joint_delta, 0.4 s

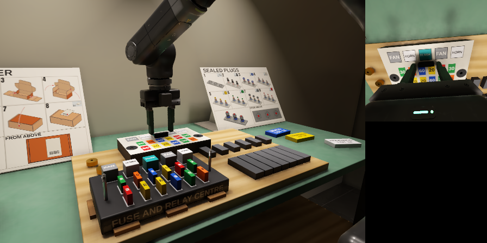R joints -20 55 66 0 60 21, 655 145 83, 0 0 -100, -2 -100 0, 54. Torso joints 466. Camera 71 415 270, 83 -50 -25, -51 -86 0

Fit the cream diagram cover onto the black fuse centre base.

R500510503500487500500
